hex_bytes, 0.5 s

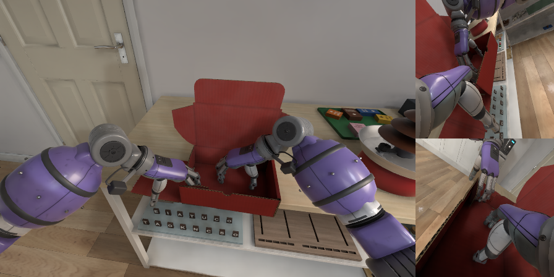R 84 421 353, 0 100 1, -95 -1 30, 73, tips 15 3 125, 21 90 125, 4 91 125, -13 91 122. L -85 410 298, 0 100 1, -93 0 -37, 96, tips 15 12 123, 21 -106 124, 4 -107 125, -12 -107 122. Base. Camera 1198, 0 59 80, 100 0 0

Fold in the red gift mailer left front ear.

80080080080080080043F8008008008008008008008008008008008008257F77FE7F68187F80008007E680D800800800800811804800800800800800800
